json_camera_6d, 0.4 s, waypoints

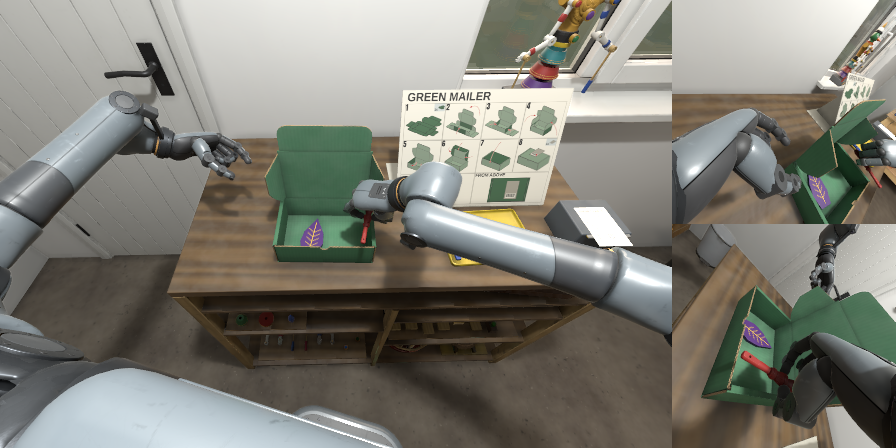R 73 -19 676, 7 33 94, -91 -37 20, 6, tips 17 30 107, 25 60 109, 6 44 66, -13 42 58. L -227 -130 670, 77 62 18, -31 59 -74, 28, tips 17 -15 124, 26 -77 125, 6 -43 75, -13 -41 67. Base. Head 15 52. Camera 1405, 0 -61 -79
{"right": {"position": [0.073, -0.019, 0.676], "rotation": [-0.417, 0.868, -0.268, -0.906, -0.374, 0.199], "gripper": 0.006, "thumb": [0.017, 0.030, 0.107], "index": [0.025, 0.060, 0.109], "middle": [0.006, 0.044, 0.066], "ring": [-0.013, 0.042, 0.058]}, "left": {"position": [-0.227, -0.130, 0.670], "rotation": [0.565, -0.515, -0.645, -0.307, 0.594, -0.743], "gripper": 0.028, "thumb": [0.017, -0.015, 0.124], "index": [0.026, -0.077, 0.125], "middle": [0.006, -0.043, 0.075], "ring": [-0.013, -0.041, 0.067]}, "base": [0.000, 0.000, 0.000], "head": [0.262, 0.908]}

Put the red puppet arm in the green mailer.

{"right": {"position": [0.026, -0.041, 0.699], "rotation": [-0.416, 0.870, -0.265, -0.906, -0.374, 0.197], "gripper": 0.000, "thumb": [0.018, 0.035, 0.105], "index": [0.025, 0.054, 0.106], "middle": [0.006, 0.045, 0.064], "ring": [-0.013, 0.042, 0.057]}, "left": {"position": [-0.227, -0.130, 0.670], "rotation": [0.564, -0.515, -0.645, -0.308, 0.594, -0.743], "gripper": 0.028, "thumb": [0.016, -0.015, 0.124], "index": [0.026, -0.077, 0.125], "middle": [0.006, -0.043, 0.075], "ring": [-0.013, -0.040, 0.067]}, "base": [0.000, 0.000, 0.000], "head": [0.263, 0.908]}
